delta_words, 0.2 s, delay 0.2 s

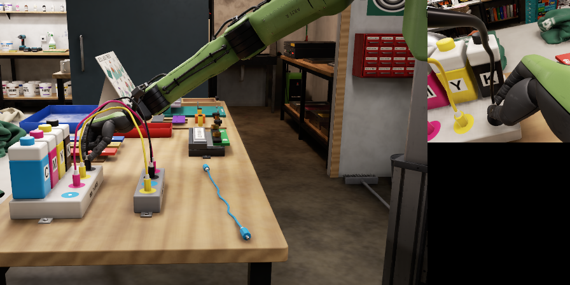R -306 316 1115, -28 74 -61, -93 -5 37, 0, tips 19 37 124, 16 54 124, 6 45 63, -10 43 56. Base. Camera 388, 0 24 97, 100 -1 0

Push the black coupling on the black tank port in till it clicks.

R right 1 up 2 away 1 tipright 1t497501499i500500499m500499503r500498504
